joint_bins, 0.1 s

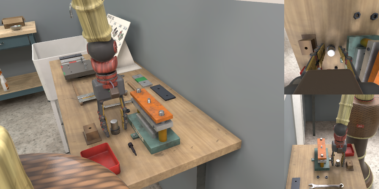R joints 13 38 38 80 0 24 -28, 594 -134 24, 1 0 -100, 25 -97 0, 52. Torso joints 395. Camera -87 -155 483, 88 -11 -46, -16 -98 -8

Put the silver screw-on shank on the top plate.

128 129 128 127 128 129 128 23 128
